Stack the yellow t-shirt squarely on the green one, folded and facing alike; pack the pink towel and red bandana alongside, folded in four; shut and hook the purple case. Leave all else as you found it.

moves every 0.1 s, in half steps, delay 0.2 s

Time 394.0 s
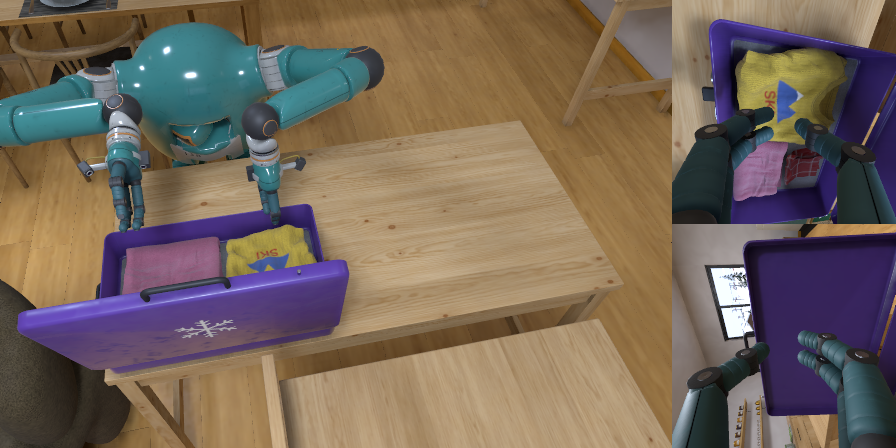C552 R411679394522520405495598520029t500476645i512523647m488522647e325680451 L470725435504599485528484405021t500520645i512482647m488482647e519675498

L543498544502504501500
L545500545504504500500
L545500545
L543500544
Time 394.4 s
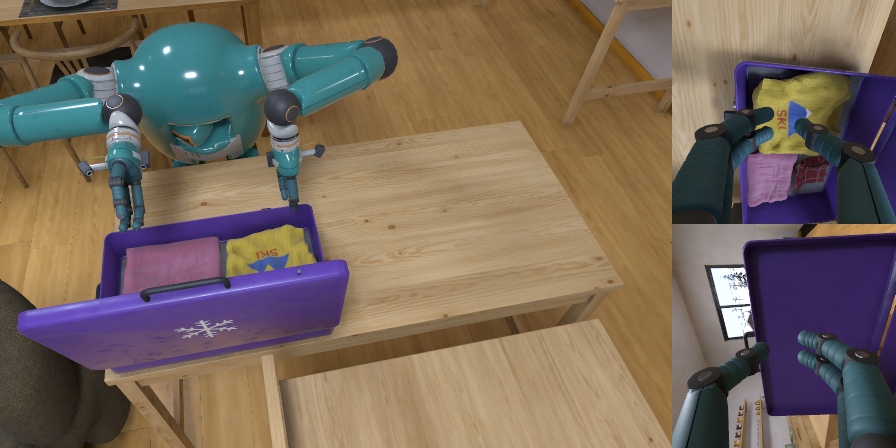C552 R411679394522520405495598520029t500476645i512523647m488522647e325680451 L480724445503599486526485404021t500520645i512482647m488482647e527675509

L543500544502502501500
L543500544504502500500
L544500542
L544500542504502500500
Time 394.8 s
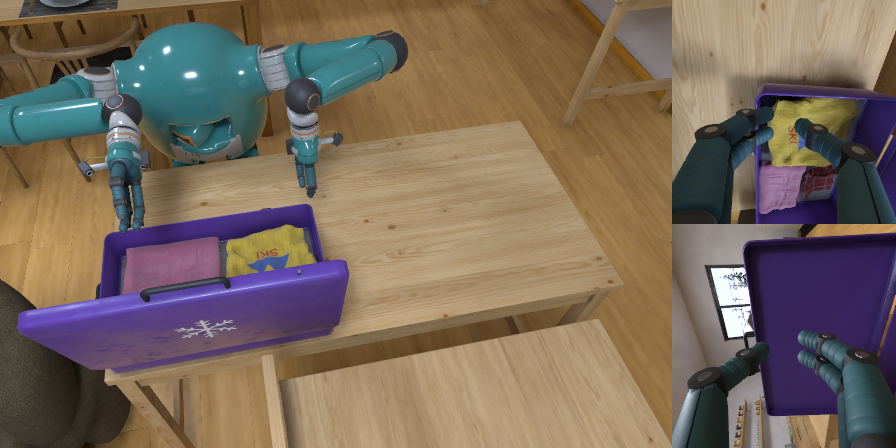C552 R411679394522520405495598520029t500476645i512523647m488522647e325680451 L489724455503599487524487404021t500520645i512482647m488482647e533678519

L545500545
L543500544
L533500536502502501500
L522500526
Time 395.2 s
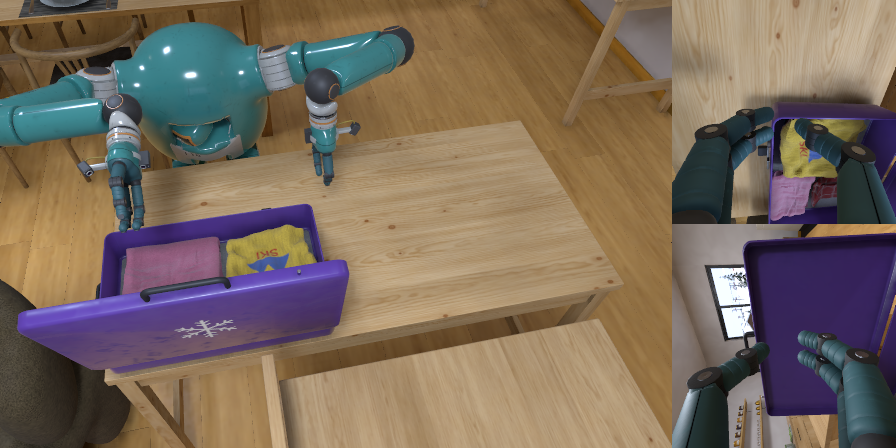C552 R411679394522520405495598520029t500476645i512523647m488522647e325680451 L498724464503599490523490403021t500520645i512482647m488482647e538681530

L512500513503500499500
L505500504
hold
hold
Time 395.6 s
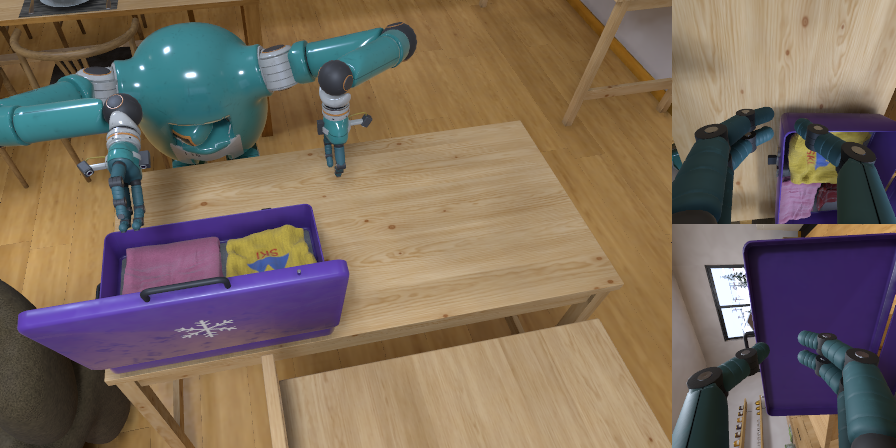C552 R411679394522520405495598520029t500476645i512523647m488522647e325680451 L504724471502600491522491403021t500520645i512482647m488482647e540684537

R508492495
R518484487
R529476481
R535472477
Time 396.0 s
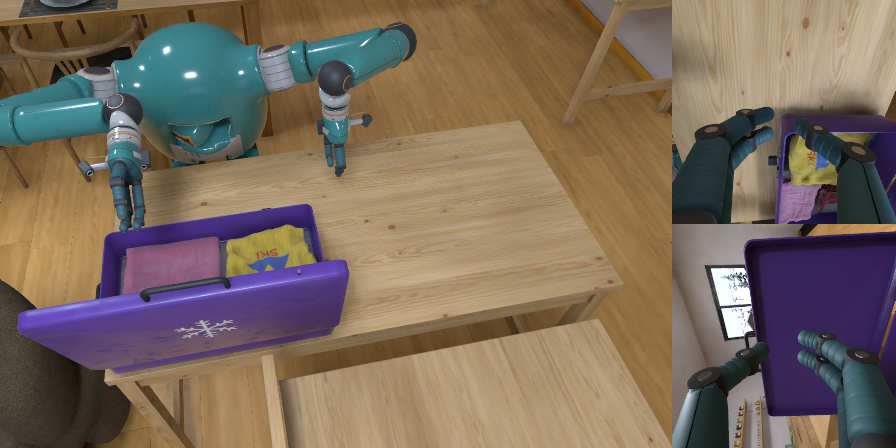C552 R412678393522520405495598520029t500476645i512523647m488522647e326680450 L504724471503600491522491403021t500520645i512482647m488482647e540684537

R538468474
R539470472498500499500
R539472472
R539472472
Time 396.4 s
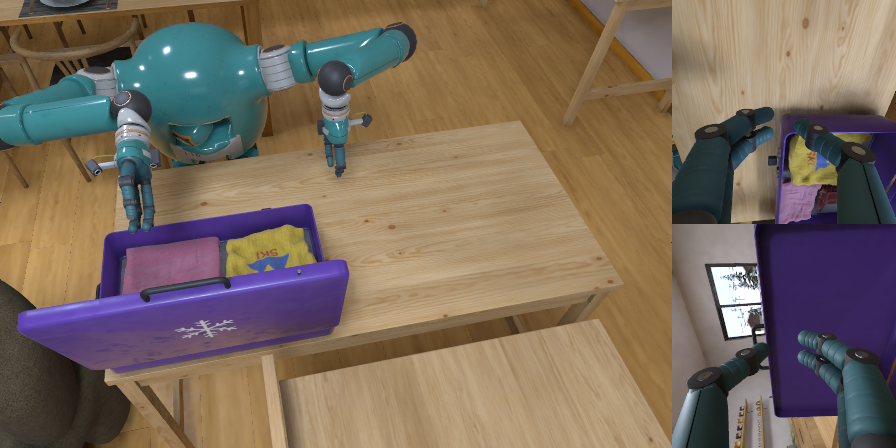C552 R420672388522521405495598520029t500476645i512523647m488522647e334678449 L504724470503600491522491403021t500520645i512482647m488482647e540684537

R537474469498500499500
R538478467e545490500
R539480466e549490501
R539480466498500499500e549494501
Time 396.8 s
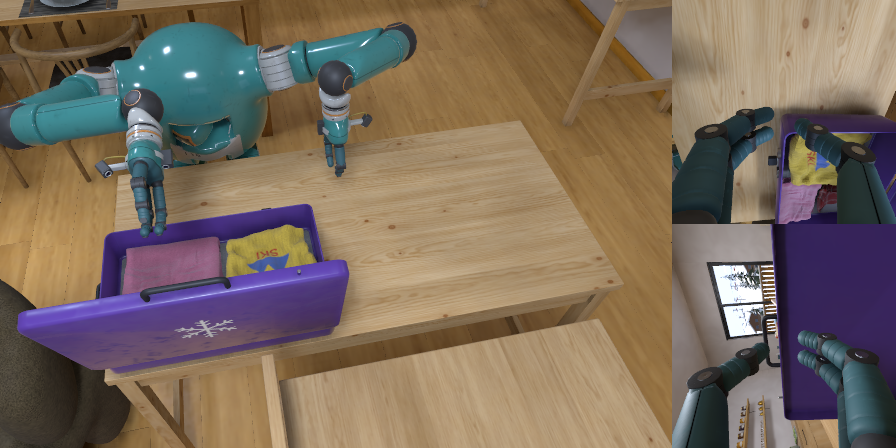C552 R428666381522520404496598519029t500476645i512523647m488522647e343676448 L504724470503600491522491403021t500520645i512482647m488482647e540684537

R540482464
R540484464498500499500
R538486463
R536488462498500499500
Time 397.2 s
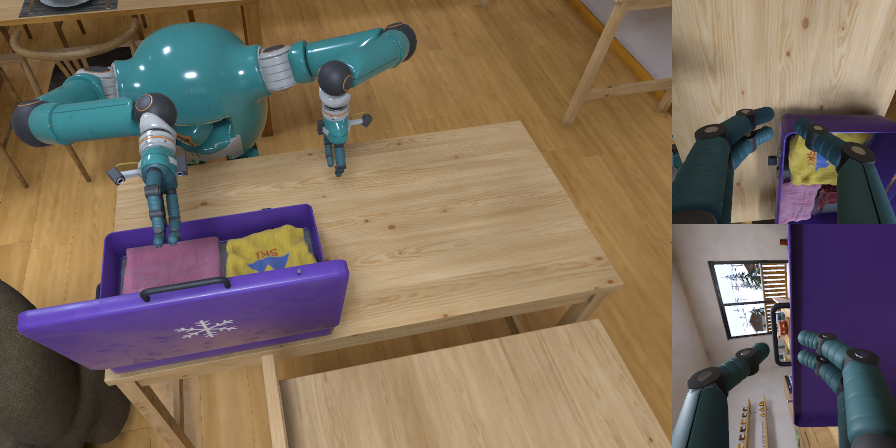C552 R436662373521519404496598519029t500476645i512523647m488522647e354675448 L504724470503600491522491403021t500520645i512482647m488482647e540684537

R529490468
R521494478
R511498489498500499500
R503500497
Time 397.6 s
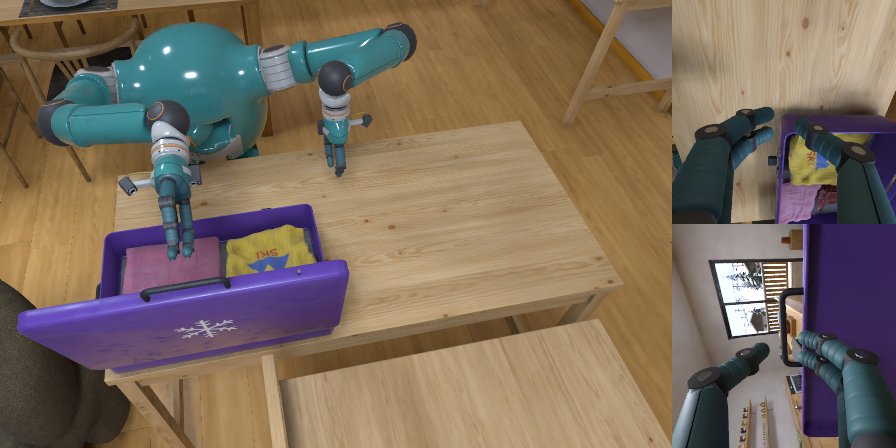C552 R444659366521518404496598518029t500476645i512523647m488522647e366675449 L504724470503600491522491403021t500520645i512482647m488482647e540684537

hold
hold
R497500501
R493500502 B501502500
R488500504 B503505500
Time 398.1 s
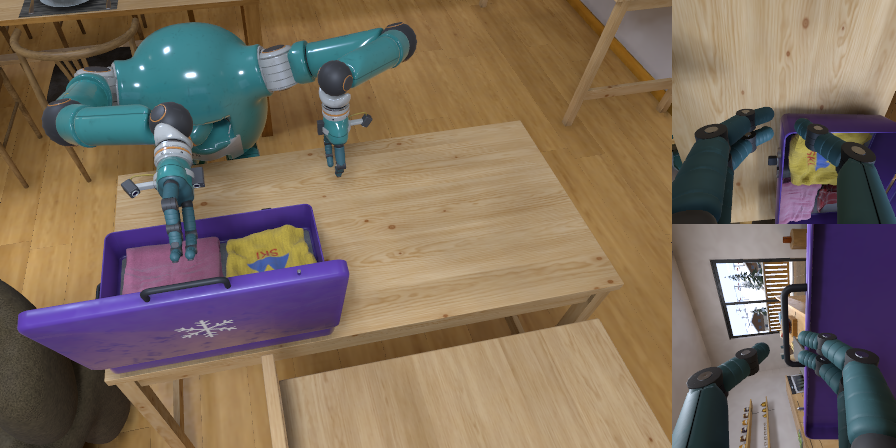C552 R445659365521518404497598517029t500476645i512523647m488522647e368675450 L504724470503600491522491403021t500520645i512482647m488482647e540684537

R485500507 B505508500
R482502508 B507510500
R477502509 B508511500
R475500510 B509511500
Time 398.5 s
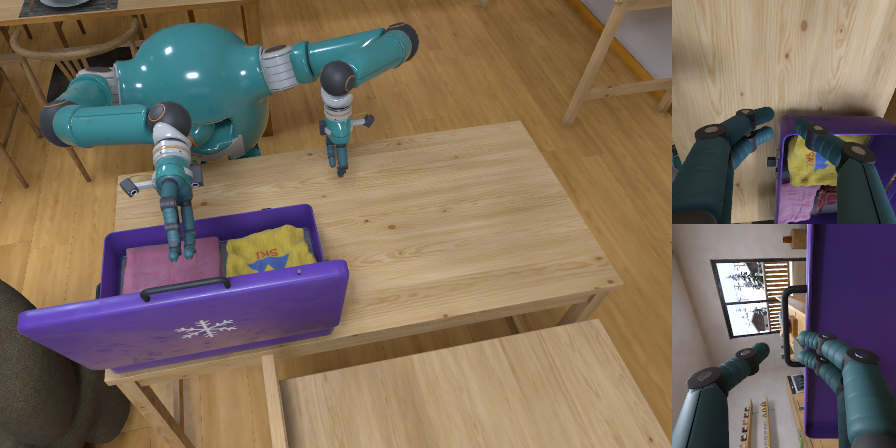C552 R444659366521517404497598517029t500476645i512523647m488522647e367675449 L506724470503600491522491403021t500520645i512482647m488482647e542684536

R474500512 B509511500
R475500510 B508511500
R477500509 B507510500
R482498508 B505508500
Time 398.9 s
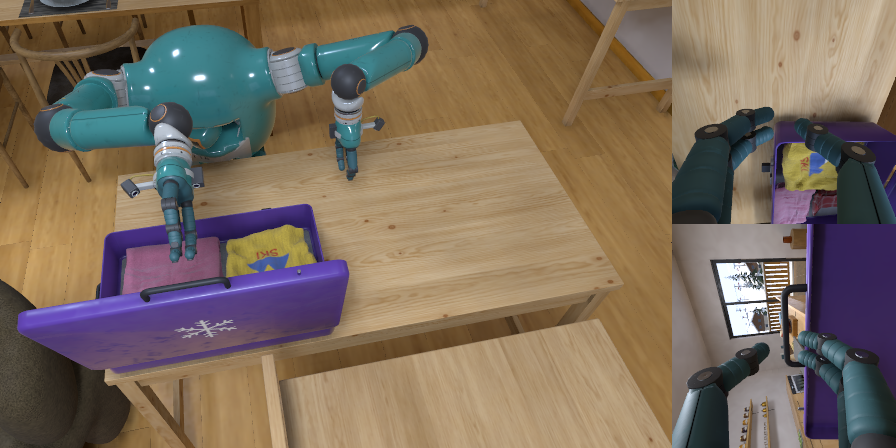C552 R444659365521517404497598517029t500476645i512523647m488522647e366675445 L511724467503600491522491403021t500520645i512482647m488482647e548684534

R487498506 B504506500
R490500503 B502504500
hold
hold
